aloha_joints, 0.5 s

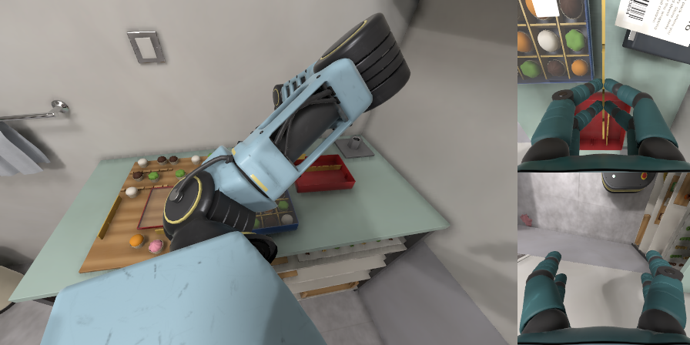R joints 112 46 -97 96 -74 98 140, 484 -204 244, 0 0 -100, 0 100 0, 112, tips 19 -66 131, 19 66 131, -19 66 131, -19 -66 131. L joints 123 6 118 98 56 59 -10, 346 560 116, -1 1 -100, 24 97 1, 0, tips 19 6 131, 19 -7 131, -19 -7 131, -19 7 131. Torso joints 675. Base. Head 70 44. Camera 82 77 559, 25 67 -70, 94 -35 0
[2.152, 0.111, 2.056, 1.708, 0.971, 1.023, -0.170, 0.00, 0.019, 0.006, 0.131, 0.019, -0.007, 0.131, -0.019, -0.007, 0.131, -0.019, 0.007, 0.131, 1.951, 0.811, -1.689, 1.673, -1.296, 1.702, 2.436, 1.00, 0.019, -0.066, 0.131, 0.019, 0.066, 0.131, -0.019, 0.066, 0.131, -0.019, -0.066, 0.131, 0.675, 0.000, 0.000, 0.000, 1.215, 0.771]

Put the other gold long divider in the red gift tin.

[1.950, -0.019, 2.172, 1.333, 1.016, 1.132, 0.246, 0.00, 0.019, -0.003, 0.127, 0.019, 0.009, 0.123, -0.019, 0.008, 0.123, -0.019, -0.008, 0.123, 1.951, 0.813, -1.688, 1.676, -1.295, 1.702, 2.437, 1.00, 0.019, -0.066, 0.131, 0.019, 0.066, 0.131, -0.019, 0.066, 0.131, -0.019, -0.066, 0.131, 0.675, 0.000, 0.000, 0.000, 1.212, 0.771]
